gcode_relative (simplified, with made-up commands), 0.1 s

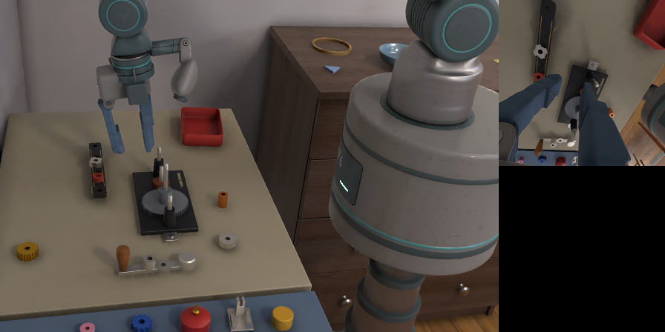R 546 14 87, -14 -2 -99, -98 -13 14, 35. Base. Camera 523 991 652, -15 -84 -52, -99 11 10

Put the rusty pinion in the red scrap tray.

G91 G1 X-11.7 Y4.1 Z-6.8 A0.1 B-0.7 C-0.3 S35.0
